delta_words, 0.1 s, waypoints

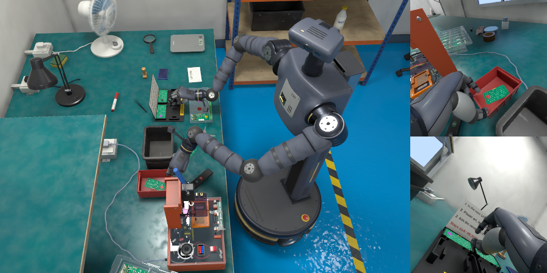R -186 1468 1303, -77 64 1, -64 -77 0, 3, tips 15 33 124, 16 60 125, 6 43 74, -10 40 66, -21 39 59. L -170 1423 856, -40 91 13, 29 0 96, 24, tips 15 -20 124, 15 -74 126, 6 -44 74, -10 -40 66, -21 -39 59. Base. Camera 1542, 0 81 59, 100 0 0

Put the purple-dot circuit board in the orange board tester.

R right 0 open 1t500499500i500500501m500501499r500500500l500500500 L right 3 up 1 tipaway 1 cw 1 tipleft 1 open 2t500502500i500499500m500501500r500500499l500500500 B500500500
